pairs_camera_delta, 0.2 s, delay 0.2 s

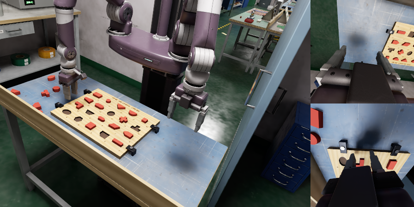R -416 -46 1079, -14 82 56, 30 -51 81, 45. L 98 59 747, -15 82 55, -83 -41 38, 94. Base. Camera 682, 15 -82 -55

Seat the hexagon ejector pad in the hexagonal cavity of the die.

R: position x=-88 y=-54 z=+60 rotation rx=+3.5 ry=-21.8 rz=-15.3 grip=+3 | L: position x=+0 y=-1 z=+0 rotation rx=-0.1 ry=+0.0 rz=-0.1 | base forward=+0 left=+0 turn_left=+0.0
